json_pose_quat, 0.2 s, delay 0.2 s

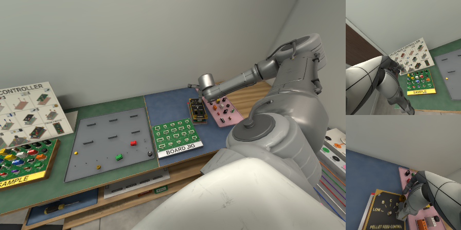R 511 -622 58, 0 0 -100, 55 -84 -1, 14, tips 16 29 122, 18 72 124, 7 47 80, -11 43 71. L 579 344 417, 0 0 -100, -100 0 0, 104, tips 9 10 133, 25 -112 135, 6 -113 135, -11 -113 131. Base. Head -39 48. Camera 116 -51 642, 51 -42 -75, -63 -77 0
{"right": {"position": [0.511, -0.622, 0.058], "rotation": [0.003, -0.958, -0.285, 0.001], "gripper": 0.014, "thumb": [0.016, 0.029, 0.122], "index": [0.018, 0.072, 0.124], "middle": [0.007, 0.047, 0.080], "ring": [-0.011, 0.043, 0.071]}, "left": {"position": [0.579, 0.344, 0.417], "rotation": [0.001, 0.707, -0.707, -0.001], "gripper": 0.104, "thumb": [0.009, 0.010, 0.133], "index": [0.025, -0.112, 0.135], "middle": [0.006, -0.113, 0.135], "ring": [-0.011, -0.113, 0.131]}, "base": [0.000, 0.000, 0.000], "head": [-0.686, 0.844]}

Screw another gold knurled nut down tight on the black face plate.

{"right": {"position": [0.512, -0.622, 0.058], "gripper": 0.007, "thumb": [0.017, 0.034, 0.122], "index": [0.018, 0.067, 0.124]}, "left": {"position": [0.580, 0.345, 0.417]}, "head": [-0.684, 0.844]}
